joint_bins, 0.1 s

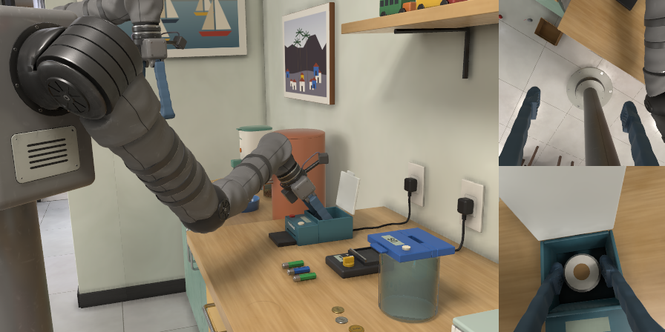R joints 38 -3 -5 65 126 94 19, 728 -283 33, 43 -39 -81, -67 -74 0, 56. L joints 105 20 -83 108 -114 120 -152, 416 11 352, 0 0 -100, -35 -94 0, 124. Camera -421 -788 457, 82 53 -21, 54 -84 -4

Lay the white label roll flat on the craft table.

128 128 128 128 128 128 128 98 128 128 128 128 128 128 128 255
